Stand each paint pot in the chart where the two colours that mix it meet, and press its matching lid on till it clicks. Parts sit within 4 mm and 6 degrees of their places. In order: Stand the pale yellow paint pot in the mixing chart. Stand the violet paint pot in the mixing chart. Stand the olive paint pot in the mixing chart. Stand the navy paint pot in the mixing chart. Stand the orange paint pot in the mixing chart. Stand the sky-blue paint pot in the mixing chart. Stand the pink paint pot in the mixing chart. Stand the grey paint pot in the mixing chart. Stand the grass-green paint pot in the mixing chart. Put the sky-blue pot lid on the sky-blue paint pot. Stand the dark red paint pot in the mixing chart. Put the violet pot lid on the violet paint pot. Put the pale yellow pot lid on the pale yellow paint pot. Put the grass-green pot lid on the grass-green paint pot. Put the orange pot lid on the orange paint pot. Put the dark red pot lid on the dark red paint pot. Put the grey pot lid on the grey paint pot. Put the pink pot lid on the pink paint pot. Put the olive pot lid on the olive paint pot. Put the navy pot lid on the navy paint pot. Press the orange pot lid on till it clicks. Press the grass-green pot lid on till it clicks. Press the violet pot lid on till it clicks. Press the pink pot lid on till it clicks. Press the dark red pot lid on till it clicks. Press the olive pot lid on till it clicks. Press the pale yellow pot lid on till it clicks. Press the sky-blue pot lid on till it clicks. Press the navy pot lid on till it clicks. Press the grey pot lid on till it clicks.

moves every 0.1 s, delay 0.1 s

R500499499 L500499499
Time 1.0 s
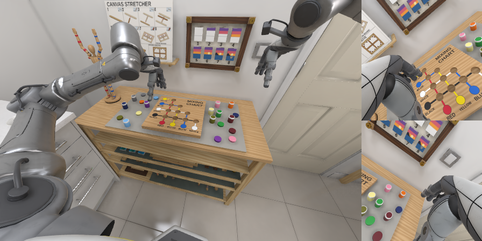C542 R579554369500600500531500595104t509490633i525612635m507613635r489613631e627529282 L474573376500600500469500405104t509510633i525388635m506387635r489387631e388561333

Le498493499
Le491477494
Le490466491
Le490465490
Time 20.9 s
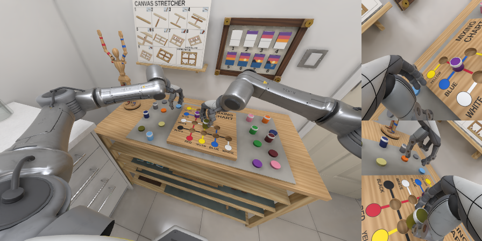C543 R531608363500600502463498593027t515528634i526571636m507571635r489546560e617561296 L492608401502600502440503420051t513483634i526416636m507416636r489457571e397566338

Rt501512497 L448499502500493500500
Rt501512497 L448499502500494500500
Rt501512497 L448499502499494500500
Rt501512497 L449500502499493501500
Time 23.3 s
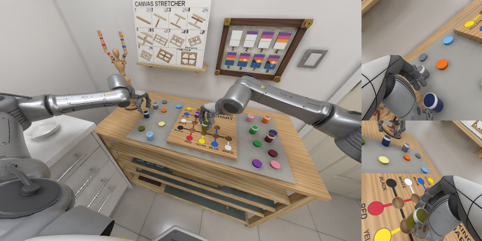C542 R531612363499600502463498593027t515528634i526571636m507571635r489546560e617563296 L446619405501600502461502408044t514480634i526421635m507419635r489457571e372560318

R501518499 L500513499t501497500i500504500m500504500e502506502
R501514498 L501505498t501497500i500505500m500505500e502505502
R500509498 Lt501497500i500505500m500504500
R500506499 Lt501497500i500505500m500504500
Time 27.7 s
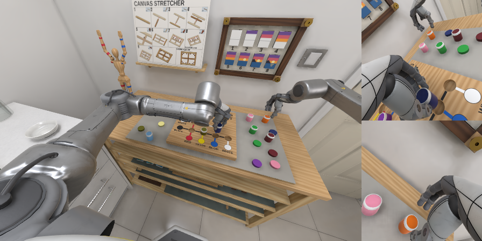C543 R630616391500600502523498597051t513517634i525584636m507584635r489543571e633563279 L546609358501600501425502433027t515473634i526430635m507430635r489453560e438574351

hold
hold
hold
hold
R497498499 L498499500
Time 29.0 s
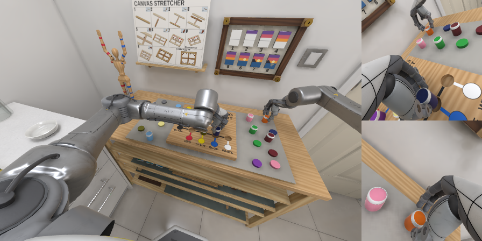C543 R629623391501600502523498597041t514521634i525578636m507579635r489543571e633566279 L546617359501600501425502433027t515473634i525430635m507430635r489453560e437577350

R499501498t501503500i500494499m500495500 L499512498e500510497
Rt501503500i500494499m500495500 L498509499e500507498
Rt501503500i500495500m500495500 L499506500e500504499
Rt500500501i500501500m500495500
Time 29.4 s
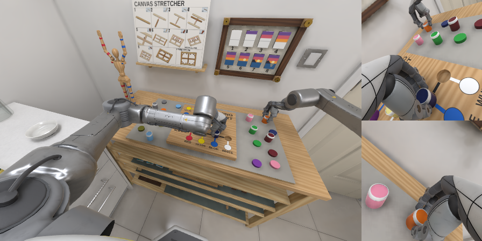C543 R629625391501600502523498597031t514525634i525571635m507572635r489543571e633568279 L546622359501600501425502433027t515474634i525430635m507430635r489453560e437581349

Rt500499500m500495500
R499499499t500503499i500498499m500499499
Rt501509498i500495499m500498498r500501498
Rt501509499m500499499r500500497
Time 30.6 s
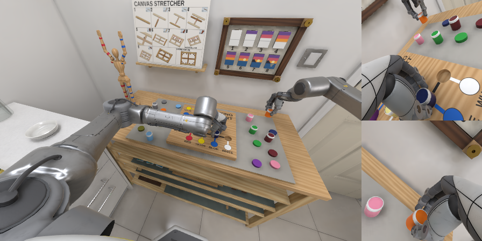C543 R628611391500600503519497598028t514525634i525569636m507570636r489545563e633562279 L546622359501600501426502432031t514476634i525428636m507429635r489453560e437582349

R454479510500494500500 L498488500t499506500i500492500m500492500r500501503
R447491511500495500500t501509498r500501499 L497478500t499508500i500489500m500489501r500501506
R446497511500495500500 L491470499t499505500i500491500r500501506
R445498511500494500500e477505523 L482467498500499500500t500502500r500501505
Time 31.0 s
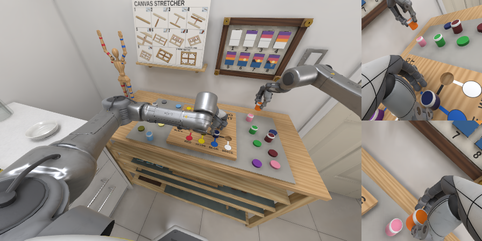C543 R609603396500600503511497599028t514526634i526569636m507570636r489546561e629557284 L545616359502600501426502432047t513482634i526419635m507419635r489454565e437579349

R446499511500494500500 L465476499r500502504
R445499511500494500500t500508498 L451487499500499500500m500499500r500502504
R445498511500494500500 L443496499500499500500e444493488
R445498511500495500500 L441499499500499500500e441492483
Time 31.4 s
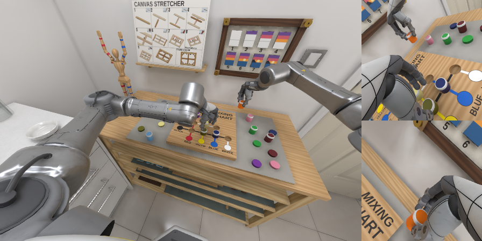C543 R586604401500600502502498600028t514525634i526569636m507570636r489546561e620558293 L530609359502600502427503431051t513483634i526416635m507416635r489457570e425573349

R447499510500495500500 L442499499e444490479
R447499510500494500500 L443499499499498501500e443489475
R448499510501494500500 L443500499e445485471
R447499511501495500500 L443500499
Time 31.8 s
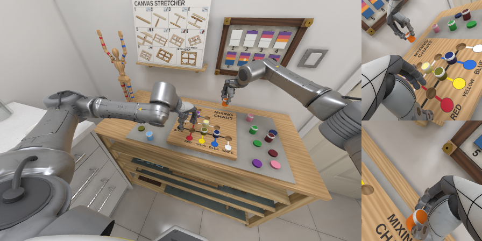C543 R564603407500600502494498600028t514525634i526569636m507570636r489546561e608558302 L506608359502600502429503430051t513483634i526416635m507416635r489457571e400569340

R447498511501495500500 L444500499500499500500
R448499510500494500500t500509499i499495498 L444499499500498500500
R452502509500494501500t501510498i499494498 L444499498
R459506508501495501500t501512498m499495498r500501499 L446500498
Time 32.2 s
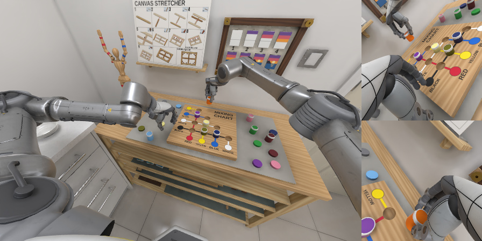C543 R542603412500600501485499599028t514525634i525569635m507570636r489546561e592557310 L482608359502600502430503429051t513483634i526416635m507416635r489457571e378560324

R472511505501496500500t501512498 L450504499500499501500
R484514502501496500500t501512498 L458509499
R494510500t501510498m500496498 L472516499500499500500
Rt500508499i500495499m500497499 L486519499500499500500
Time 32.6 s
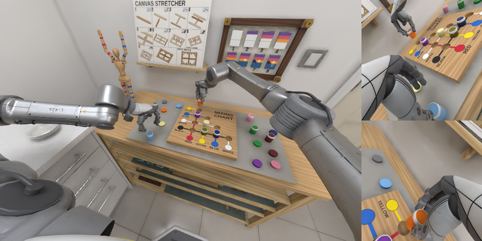C542 R531609415500600502479498598028t514526634i525569635m506570635r489547560e581560314 L461612360502600502431503428051t513483634i526416635m507416635r489457571e363546303

Rt500508499 L495513499
Rt500509499
R501499498t500509498r500500501
Rt500509498 L501499498
Rt500509498
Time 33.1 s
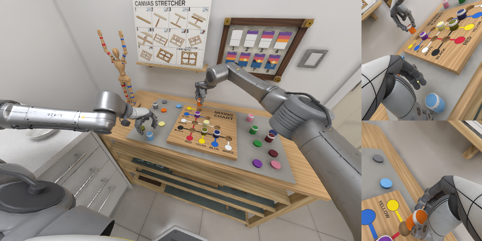C543 R531609415499600502479498598028t514525634i526569635m506570636r489547561e581560314 L459616359502600502431503427051t513483634i526416635m507416635r489457571e362547302

Rt500508498
R501498498t500508498 L501499498
R502498497t500508499 L502499498
Rt500509499
R502499498t500509499
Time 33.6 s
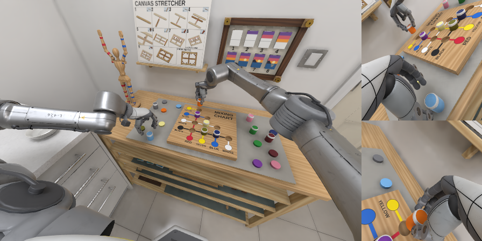C543 R531609414499600502479498598028t514525634i526569635m506570636r489547561e581560314 L460616359502600502431503427051t513483634i526416635m507416635r489457571e362547303

Rt500509498
Rt500509498
R500502498t500509498 L501502498t500497500i500503500m500503500
R500512499t500508498 L501512498t501495500i500505500m500505500
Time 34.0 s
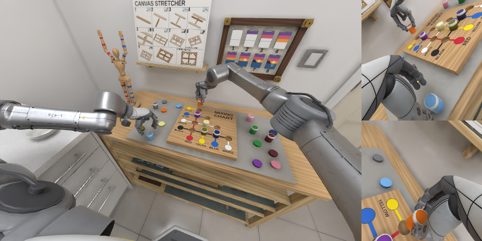C543 R531609414499600502479498598028t514525634i526569635m506570636r489547561e582560314 L460616359502600502431503427051t513483634i526416635m507416635r489457571e362547303

R500521500t500508498i498495498 L501520499t501495500i500505500m500505500
R501523500t500509499 L501520499t501495500i500505500m500505500
R501519499t500509499 L501515499t501496500i500505500m500505500
R501514498t500509498 L500507498500499500500t501496500i500505500m500505500
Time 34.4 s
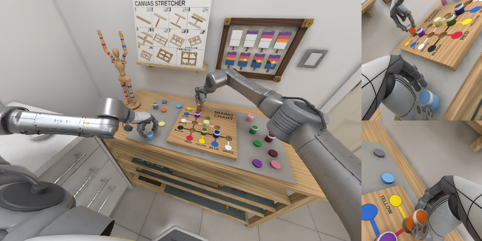C543 R531617415499600502479498598028t514525634i525569635m506570635r489547561e580564314 L460623359502600502431503427040t514478634i526422635m507422635r489457571e363553304

R501511497t500509498i500495499 L501501498t501496500i500505500m500505500
R502509498t500511497m501498499 Lt501496500i500505500m500505500
R501505499t500509498 Lt501496500i500505500m500505500
Rt500508499 Lt500499500i500501500m500501500
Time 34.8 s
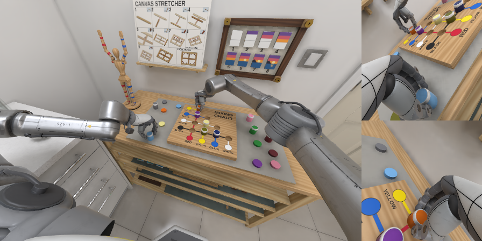C542 R531622415499600502479498598028t514525634i526569635m507570636r489547561e580567314 L460625359502600502432503427030t515474634i526428636m507428636r489457571e363555304

Rt500509499 Lt500495499i500502499m500502499
Rt500509499 Lt501490498i499504499m500504498r500500497
Rt500509498 Lt501487497i499505498m500506497
Rt500509498 Lt501488498r500500497
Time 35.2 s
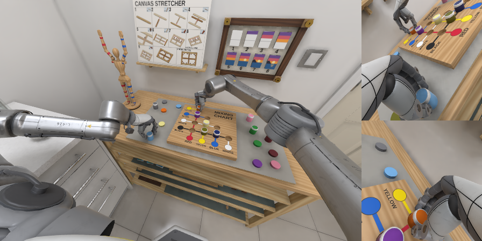C542 R531623415499600502479498598028t514525634i526569635m507570635r489547561e580567314 L460625359502600502432503427028t515473634i526429636m507429635r489457569e363555304

Rt500508498 Lt501488497i499506498m499506498r500500497
Rt500505499i499497499m500498499 L500496499t501488497i499506499r500500497
R500499499500501500500t500501500i500499500m500499500 L500487499t501488497r500500497
Rt500500501i500501500m500501500 L501475499500501500500t501488497r500499497
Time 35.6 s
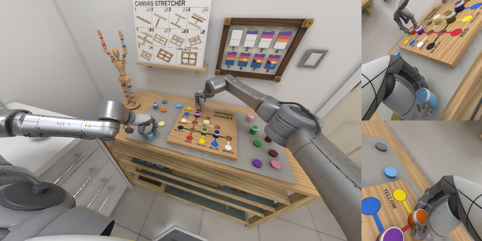C543 R531623415499600502479498598028t514525634i526569635m507570635r489547561e580567314 L460624359502600502432502427027t515472634i525429635m506429635r489457566e363554304

Rt500499500 L502463499500503500500t501488497r500499497
R501499498i500501500m500502500 L508459500500504500500t501488497r500499497
Rt500499499i500502500 L523461502500505500500t501488497r500499498e512491517
R501495498t500497500i500504500m500504500 L539469505500505500500t500488497
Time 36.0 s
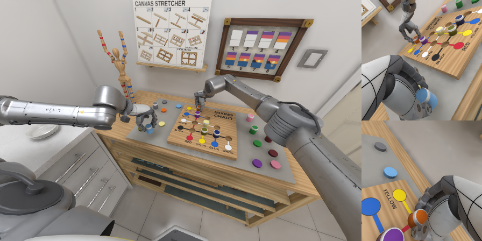C542 R531623415499600502480498598032t514523634i526570635m507572635r489547561e580567314 L462609360502600502429503430027t515472634i525429635m506429635r489455562e363545303

R501487499t499494500i500510500m500509500r500498504 L549482508500505500500t500488497r500498499
R502478499500501500500t499492500i500512500m500511500r500499506 L554493508500505500500t500488497
R507469497500502500500t499495500r500499506 L555498508500505500500t500488497
R517468493500503500500t500499500m499504500r500499505 L556499507501505500500t500488497
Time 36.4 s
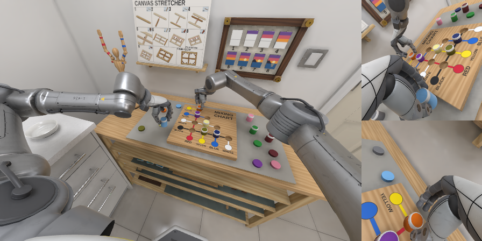C543 R531616415499600502481498598049t513517634i526582635m508582636r489545566e580564314 L483603363502600501424502435027t515472634i525429635m506429635r489453560e374553320

R532476490500504500500r500498504 L556498507501505500500t500488497
R545488487500504500500 L556498507501505500500t500488497
R552495486500504500500t500501500r500499502e538504485 L556499508501505500500t500488497e551512532
R553498486500504500500r500500501 L556499508501504499500t500488497e553508528
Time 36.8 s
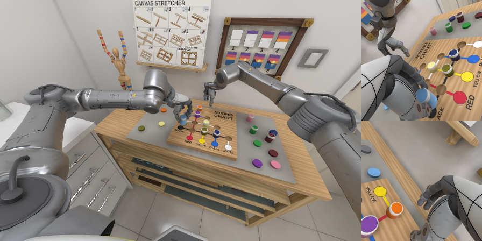C543 R546608411500600503487497599051t513517634i526584635m507584636r489543570e592559310 L506603366501600501419502441027t515472634i525429635m506429635r489453560e395562337

R551499486499504500500 L555499508500504499500t500488497
R550498486499504500500 L554499507500505499500t500488497
R550499486500504500500 L554499508501505499500t500488497
R550499486500504500500 L553500508501505499500t499488497
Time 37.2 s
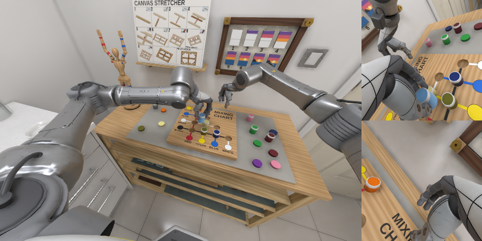C543 R567608405500600502493498600051t513517634i526584635m507584636r489543571e608560302 L530603370501600500415501447027t515472634i525429635m506429635r489453560e416565347

R551499486500504500500 L549502507501505499500t499489497
R551499486500504500500 L541506506501504499500t499489497
R550499486499504500500 L527513504501503499500t499488497
R548500486499504500500 L514515503501503499500t499488497
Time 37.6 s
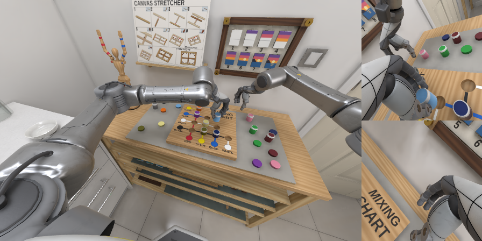C543 R589608400500600503499497600051t513517634i526584635m507584636r489543571e620560293 L549605373501600500412501453027t515473634i525429635m506429635r489453560e436566352

R543505488500504500500 L504510501t499488497
R535512490500503500500 Lt499488497
R521516494500503500500 Lt499488497
R510517496 Lt499488497
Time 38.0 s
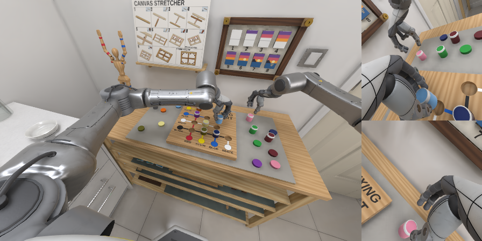C543 R606612395500600502504498600051t513517634i526584635m507584636r489543571e628562286 L551609373502600501411502455027t515472634i525429635m506429635r489453560e440569352

R502510498 Lt499488497
Lt499488497
Lt499488497
Lt499488497
R499499499500501500500 Lt499488497
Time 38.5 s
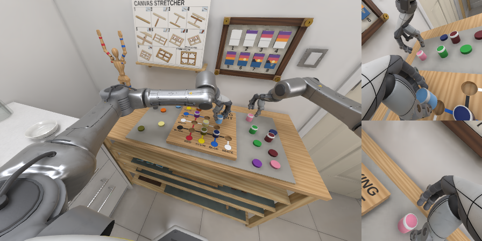C543 R608615395500600502505498600051t513517634i526584635m507584636r489543571e629564284 L551609373502600501411502455027t515472634i525429635m506429635r489453560e439569352

Lt498488497m501506498
L498499500t498488497
Lt498488497
R499498499 L498498500t498488497
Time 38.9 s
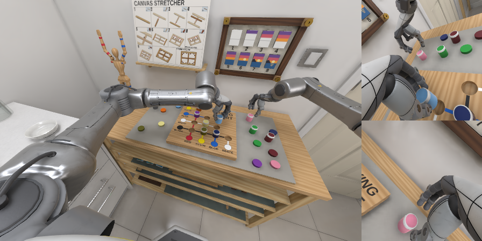C543 R608616395500600502506498600051t513517634i526584635m507584636r489543571e629564284 L551609374502600501411502455027t515473634i525429635m507429635r489453560e439569352

Lt498488497
L499499499t498488497
R499499499t500501500i500499500m500499500 Lt498488497
R498507498t501504500i500496500m500495500 L499507499t498488497
R496517498t501505500i500495500 L499518500t498488497
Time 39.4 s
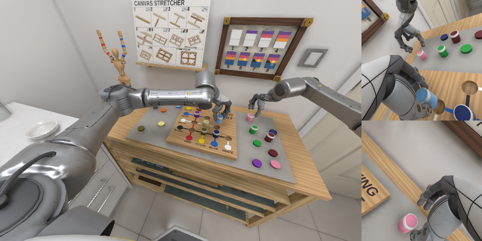C543 R608615395500600502506498600050t513517634i526584635m507584636r489543571e629564284 L551609374502600501411502455027t515473634i525429635m508429635r489453560e439569352

R496522498t501505500i500495500m500495500 L499524500t498488497
R498518499t501504500i500495500m500495500 L500521500t498488497
R499511498t501504500i500495500m500495500 L499517499t498488497
R499504498t501504500i500495500m500495500 L499513498t498488497
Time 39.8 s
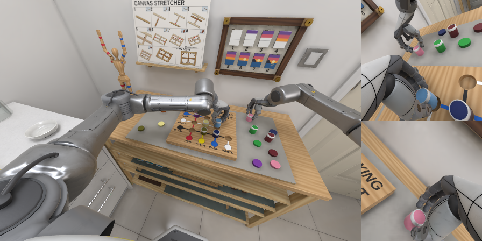C543 R607623394500600502506498600038t514523634i526577635m506578636r489543571e628568284 L551617374502600501411502455027t515473634i525429635m508429635r489453560e439575350

Rt501504500i500495500m500495500 L499509499t498488498
Rt501504500i500495500m500495500 L499506499t498488498e502501500
Rt500499500i499500500m500494500 L499503499t498488497
Rt500502500i499499500m500499500 Lt498488497
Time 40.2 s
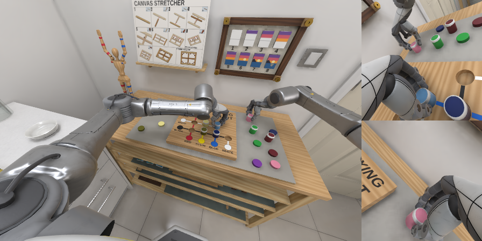C543 R607625394500600502506498600029t515526634i526572636m506571636r489543571e628568284 L551622374502600501411502455027t515473634i525430635m508429635r489453560e439577350

Rt501507498i499497499m500498498r500500499 Lt498488497
Rt501510498i500495499m500498498r500500497 Lt498488497
Rt501509498r500500497 Lt498488497
Rt501508499m500496499r500500497 Lt498488497
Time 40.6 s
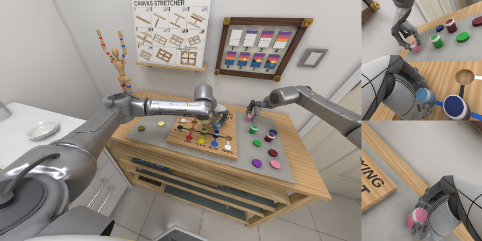C543 R607625394500600502506498600028t515527634i526572636m506571635r489543570e628568284 L551622374502600501411502455027t515473634i525430635m508429635r489453560e439577350

Rt501508499r500500497 Lt498488497
Rt501508499r500500497 Lt498488497
Rt501508498m500497499r500500497 Lt498488497
R498499500 Lt498488497
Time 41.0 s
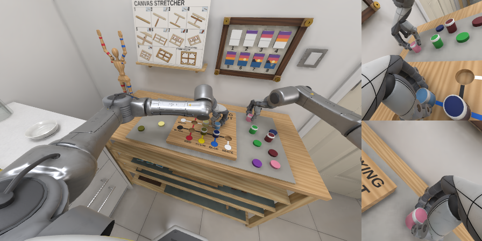C543 R607625394500600502506498600028t515527634i526572636m507570635r489544566e628568284 L551622374502600501411502455027t515473634i525430635m508429635r489453560e439577350

Rt501508498r500501497 Lt498488497
R498498499 Lt498488497
Lt498488497
Rt501508499r500501499 Lt498488497
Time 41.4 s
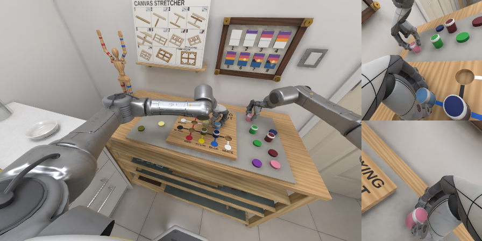C543 R606625395500600502506498600028t515527634i526572636m507570635r489544562e628568284 L551622374502600501411502455027t515473634i525430635m508429635r489453560e439577350

R499496499 Lt499492498i500504499m499504499
R499487499 L499499499500499500500t500498500i500501500m500501500
R499476499500499500500 Lt500501500i500499500m500499500
R498466499500497500500 L499499499500499500500
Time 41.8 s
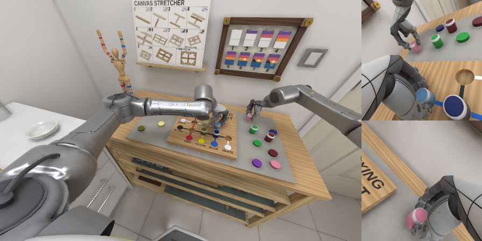C543 R606623395500600502506498600028t515527634i526572636m507570635r489545562e628567284 L551622374502600501411502454028t515473634i526429635m507429635r489453560e439577350

R493460498500495500500e498488504 Lt500501500i500499500m500499500
R480460497500494500500 Li500499500m500499500
R466468495500493500500 L499496499t499503500i500496500m500496500
R454480493500493499500 L499487499t499506500i500491500m500492500r500502504
